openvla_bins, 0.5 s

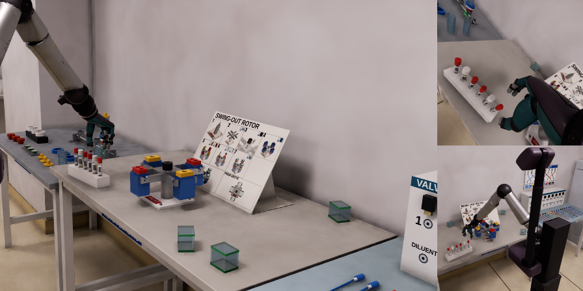R -431 3 1818, -3 97 23, 52 -18 83, 58, tips 15 10 124, 24 83 125, 6 84 125, -10 40 66, -21 39 59. Base. Camera 589, 3 -97 -23

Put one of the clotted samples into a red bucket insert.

125 157 134 129 128 129 76 128 141 128 128 116 128 128 116 128 128 128 128 128 128 128 128 128 128
